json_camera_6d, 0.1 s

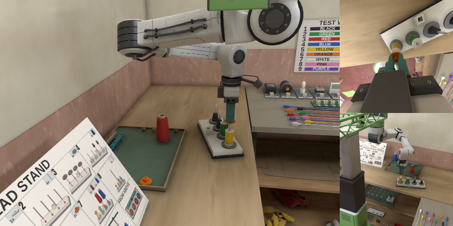R 216 17 1007, 4 93 38, 18 -38 91, 15. Base. Camera 548, -4 -92 -38
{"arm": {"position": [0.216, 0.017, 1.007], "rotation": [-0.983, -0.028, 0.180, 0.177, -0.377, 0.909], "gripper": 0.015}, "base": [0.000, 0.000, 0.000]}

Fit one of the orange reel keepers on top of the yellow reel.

{"arm": {"position": [0.216, 0.028, 1.011], "rotation": [-0.984, -0.029, 0.179, 0.176, -0.377, 0.909], "gripper": 0.000}, "base": [0.000, 0.000, 0.000]}
